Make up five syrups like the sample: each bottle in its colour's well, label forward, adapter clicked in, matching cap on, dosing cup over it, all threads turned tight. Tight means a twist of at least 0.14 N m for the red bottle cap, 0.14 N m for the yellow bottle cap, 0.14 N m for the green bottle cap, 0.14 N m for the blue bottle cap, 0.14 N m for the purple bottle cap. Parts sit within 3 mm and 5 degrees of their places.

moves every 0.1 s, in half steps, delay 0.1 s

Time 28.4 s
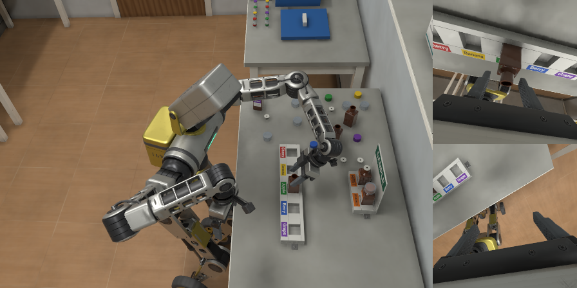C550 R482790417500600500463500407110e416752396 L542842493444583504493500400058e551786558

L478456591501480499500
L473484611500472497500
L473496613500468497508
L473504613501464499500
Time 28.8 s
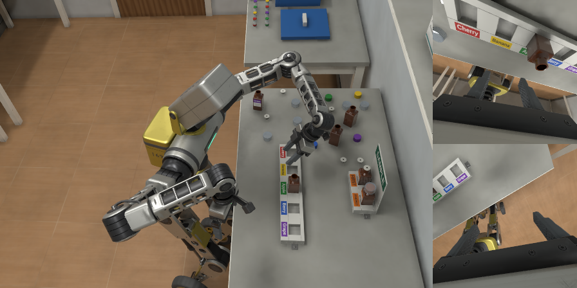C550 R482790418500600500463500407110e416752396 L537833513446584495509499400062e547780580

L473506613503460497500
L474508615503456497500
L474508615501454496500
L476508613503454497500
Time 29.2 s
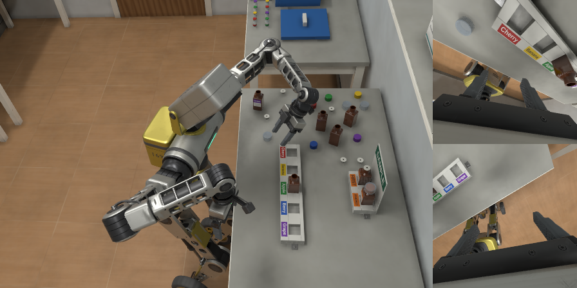C550 R482790417500600500463500407110e416752396 L531834540454586478542499409066e523788616

L477508615504454496500
L477508615506452497500e355566562
L477508615506452497500e352570543
L479508616504454499500
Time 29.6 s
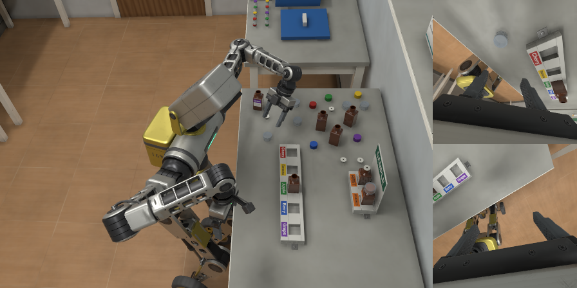C550 R482790417500600500463500407110e416752396 L527836561464587466568500427066e500798629

L477508618504456499500e363528508
L476510619504460499500e367488501
L476508619507462499500e385454494
L476506619506466500500e401430490
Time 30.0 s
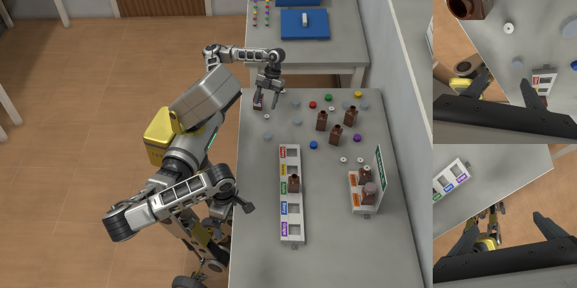C550 R482790417500600500463500407110e416752396 L521837589479589459589499455066e464802631

L477506615506470500500e425436485
L481504594504478499500e452466486
L488502567503488500500
L493504535503494500500
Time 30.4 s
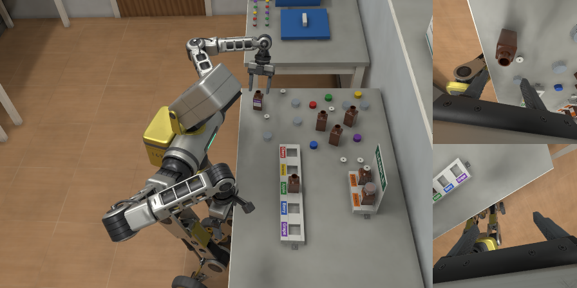C550 R482790418500600500463500407110e415752396 L517838609487590458595500470066e452793628

hold
L500500500500500500500
hold
hold
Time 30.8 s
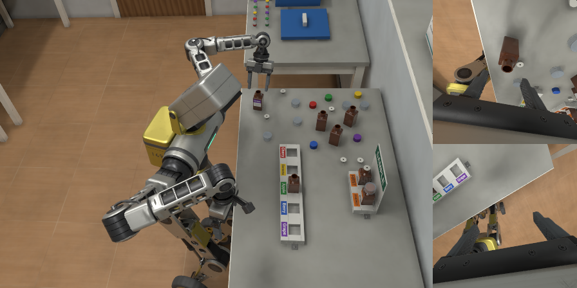C550 R482790417500600500463500407110e415752396 L517838610487590458596500471066e452793628

hold
hold
L503522503513500496500
L503548506524500493500
L500568503520500494500
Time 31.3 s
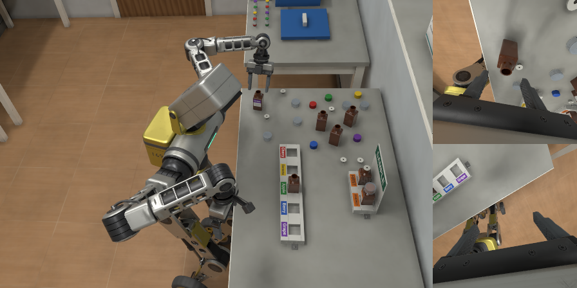C550 R482790417500600500463500407110e415752396 L517843610490593466596500471066e451793628

L501576501511500497500
L501566501e503512503
L500548500e503512503
L500524500e501510499
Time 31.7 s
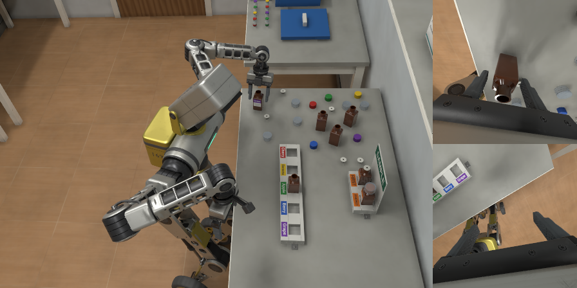C550 R482790417500600500462500407110e416752396 L518856611491595470596500471066e451794628

L499508501
hold
L500500500
L500498500500500500460
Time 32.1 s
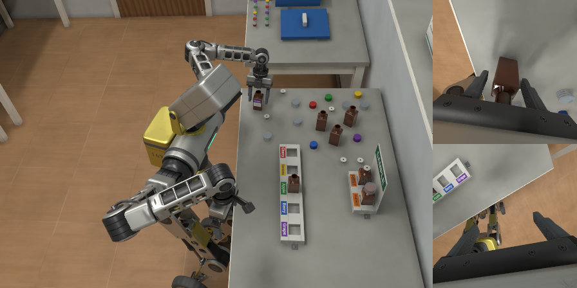C550 R482790417500600500463500407110e416752396 L517858611491595470596500471066e451795628

L500498500500500500460
L500500500500500500460
L500500500500500500490
L500500500500500500490
L500500500500500500490
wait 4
L501476490500502500500
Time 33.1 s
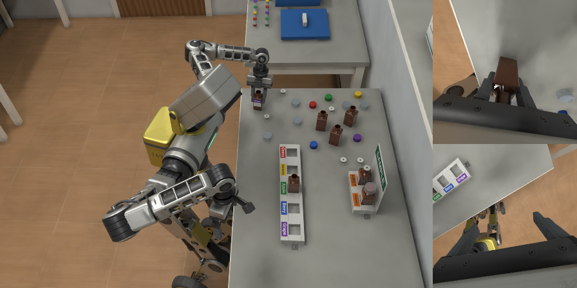C550 R482790417500600500463500407110e416752396 L517858611491595470596500471040e451795628

L504452473500504500500
L508446441500510500500
L513452407500516500500e535498510
L514462388500520500500e552502515
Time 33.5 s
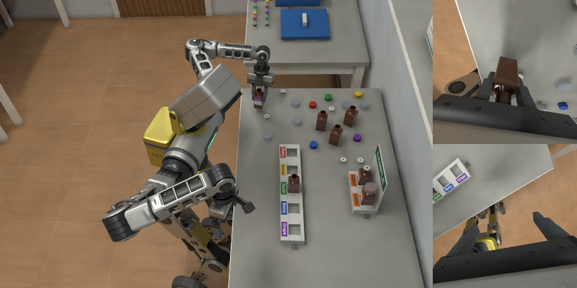C550 R482790417500600500463500407110e416752396 L519849602489595471594500466040e455793629

L516470384500522500500e575504520
L516474381497522500500
L516476381497524500500
L516478381500528500500
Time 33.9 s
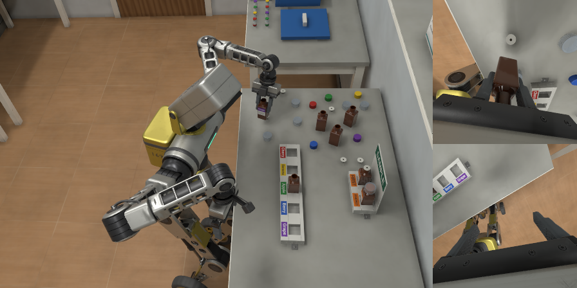C550 R482790417500600500463500407110e416752396 L522843577485595473587500451040e474793632

L516476381500530500500
L517476382497530500500
L517476382497530500500
L520476382499530501500
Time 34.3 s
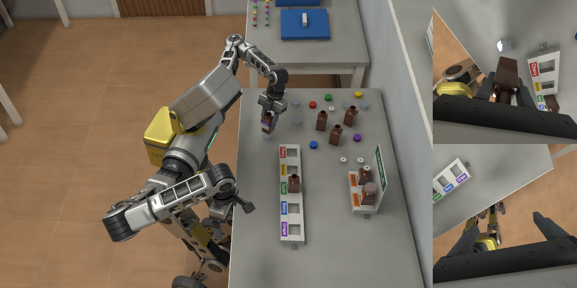C550 R482790417500600500463500407110e416752396 L525838551479595477574500433040e508793626

L520476382500532500500
L520476382499532499500e626486391
L520474382499532499500
L521472384497534500500
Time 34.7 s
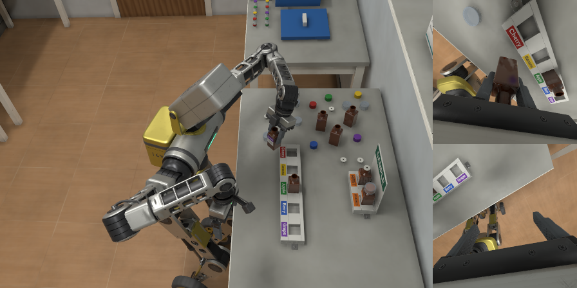C550 R483790417500600500463500407110e416752396 L529833529475595483559501419040e531792609

L524474384497534500500
L526476385499532499500
L524476384500530500500
L524482384500530500500e527482367
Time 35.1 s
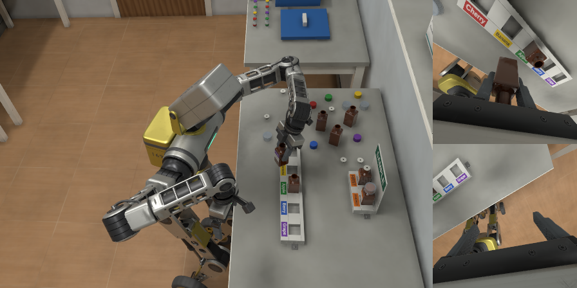C550 R482790417500600500463500407110e416752396 L534827501471595490534501406040e549788574

L523492382499530499500e513482370
L523506382499528499500
L519520384499526499500
L513540390499524499500
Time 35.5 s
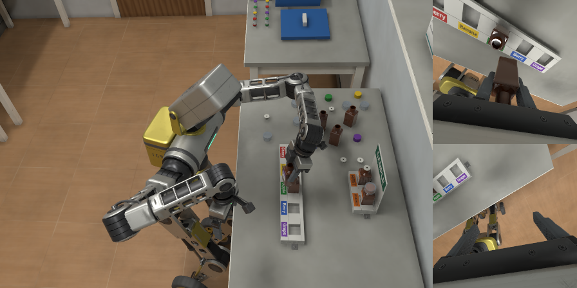C550 R482790417500600500463500407110e416752396 L538827476469595497514501401040e550787545

L510558395499524499500
L507570404499522499500
L505574415499518499500
L505568441499512499500
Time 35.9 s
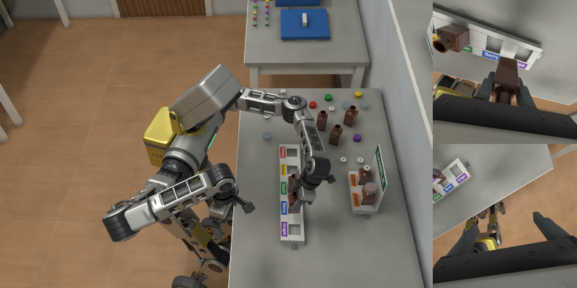C550 R482790417500600500463500407110e416752396 L539839454469595502497501400040e542793521

L505556466499508499500
L506532486
hold
hold
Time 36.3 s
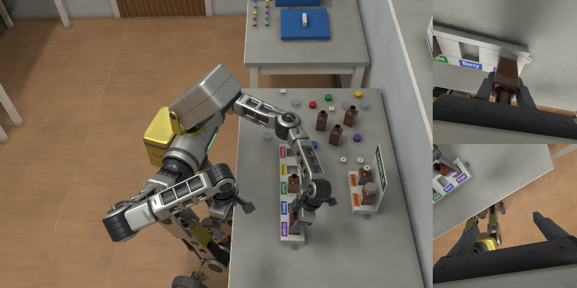C550 R482790417500600500463500407110e416752396 L539849447469595503492500400040e538796516

hold
L501500501
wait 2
L500502500
L500506500
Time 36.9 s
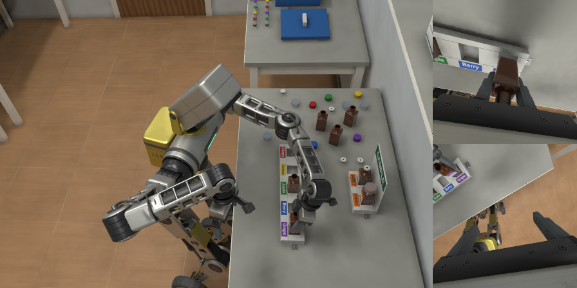C550 R482790417500600500463500407110e416752396 L540849447469595503492500400040e538796516

L500508500
L501508499
L501508499
L500510500
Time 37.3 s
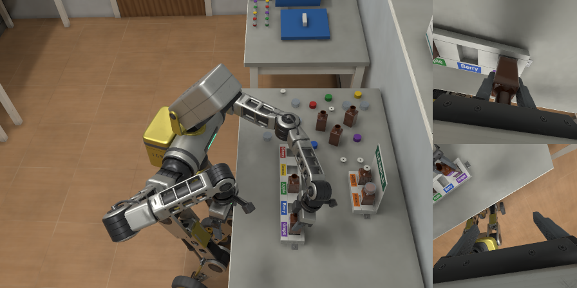C550 R482790417500600500463500407110e416752396 L540851447469595503492500400040e538797516

L500510500
L501510501
L500510500
L500510500
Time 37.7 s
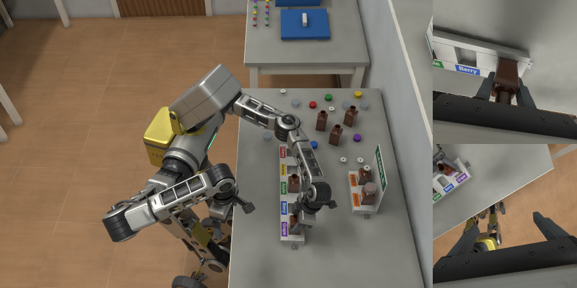C550 R482790417500600500463500407110e416752396 L540853447469595503492500400040e538798515

L500508500
L500508500
L500510500
L500510500
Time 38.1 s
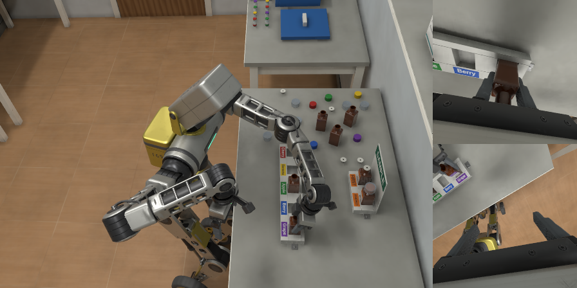C550 R482790417500600500463500407110e416752396 L540855447469595503492500400040e538799515

L500506500
L500502500
L500502500500500500518
hold
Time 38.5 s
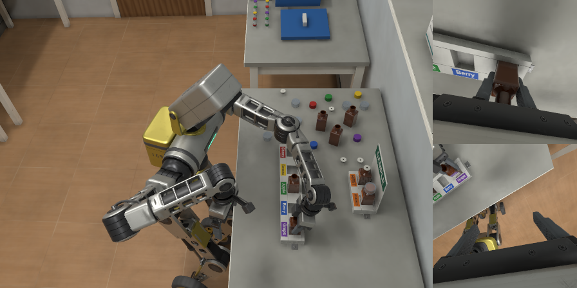C550 R482790417500600500463500407110e416752396 L540856447469595503492500400048e538800515

hold
hold
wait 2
L500470500
L500436503
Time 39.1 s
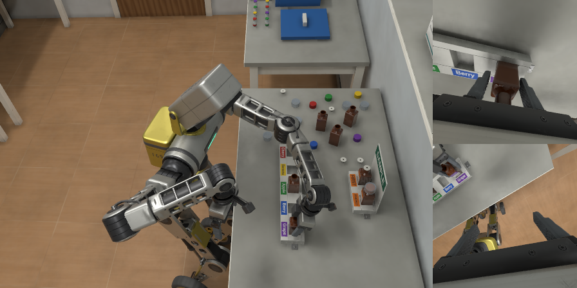C550 R482790417500600500463500407110e416752396 L540856447469595503492500400058e538800515

L503404511
L509394528499500499500
L523416565500502497500
L534452600500504494508
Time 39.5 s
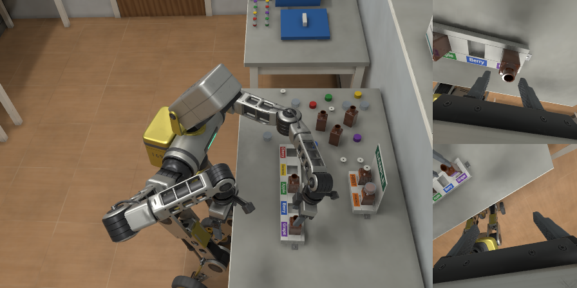C550 R482790417500600500463500407110e416752396 L541838450470595502492500400058e540791519

L541480618500504494500
L542498623500504494500
L542506625500506492500e524498624
L542510625500506492500e513498624
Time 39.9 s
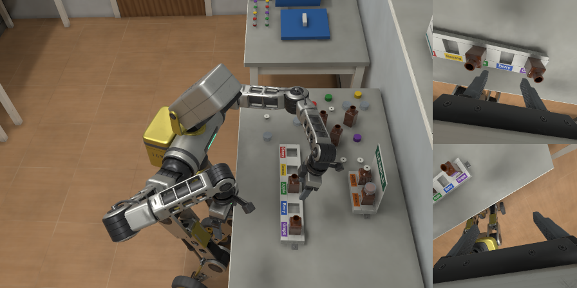C550 R482790417500600500463500407110e416752396 L549832473474597502489500401066e549788542

L542510625500506492500
L544512624500506492500
L544512624498508490500
L542510623498508490500
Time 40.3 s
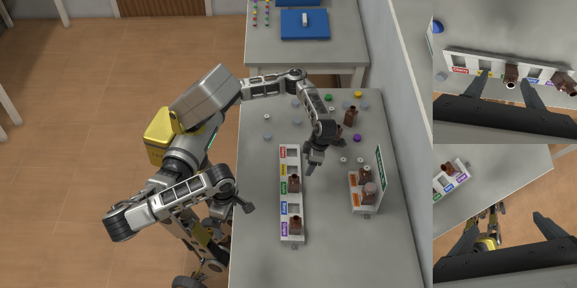C550 R482790417500600500463500407110e415752396 L558834500482598502485499401066e550789568

L542508623500506489500
L542508623501506490500
L542508623500506492500
L542508623498506490500
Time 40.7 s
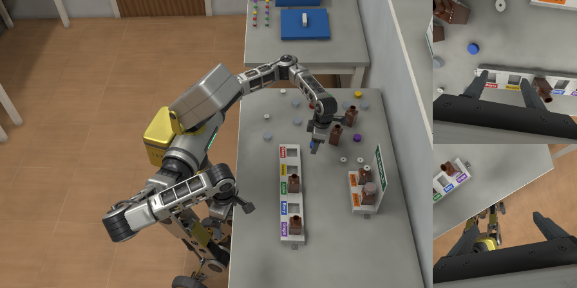C550 R482790417500600500463500407110e415752396 L567836527490599502480500402066e544790591

L542508623498506490500e446502578
L542508623500506492500e447502566
L541508621499506493500e448500556
L538508616499504493500
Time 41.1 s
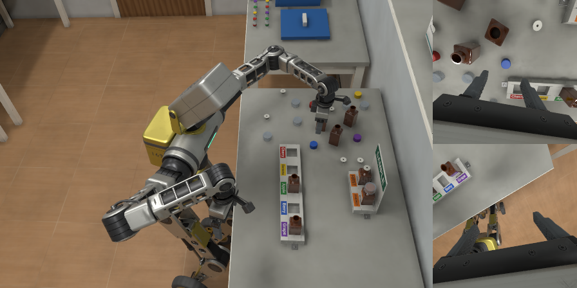C550 R482790417500600500463500407110e416752396 L577838556497600501475500403066e530792610

L533504594
L523504568500502497500
L513504535
hold
